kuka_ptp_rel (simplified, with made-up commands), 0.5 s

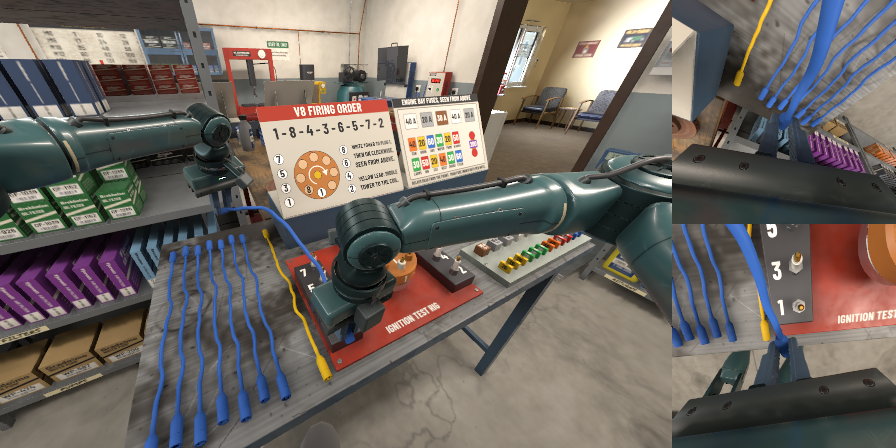R joints 100 26 -95 123 91 -81 67, 344 -34 985, 10 7 -99, 50 -87 -1, 14. L joints 110 26 -112 62 94 -83 -103, 634 248 1056, 23 21 -95, -68 73 -1, 14. Torso joints 395. Base. Camera 118 -5 1342, 83 -4 -55, -5 -100 0

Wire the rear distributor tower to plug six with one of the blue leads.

R: PTP_REL {A1 1.21, A2 21.54, A3 2.17, A4 10.96, A5 -7.07, A6 5.01, A7 -13.13}
R: GRIP(0.0)
L: PTP_REL {A1 0.05, A2 -3.71, A3 2.22, A4 -4.59, A5 9.87, A6 -7.28, A7 16.48}
L: GRIP(0.4)
